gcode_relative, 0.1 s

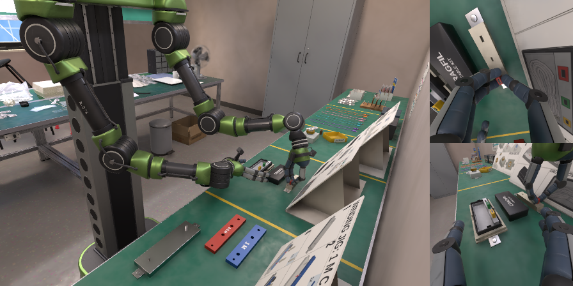R 498 273 60, 35 88 -31, 93 -37 0, 126, tips 0 -75 146, 12 74 147, -12 74 147. L 643 336 36, -7 0 -100, 87 -48 -6, 0, tips 0 8 145, 12 -9 146, -12 -9 147. Base. Camera 902 -555 596, -54 73 -43, 79 61 5

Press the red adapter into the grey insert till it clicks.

T2 G91 G1 X-4.8 Y2.8 Z12.8 A0.0 B0.0 C0.0 S0.0
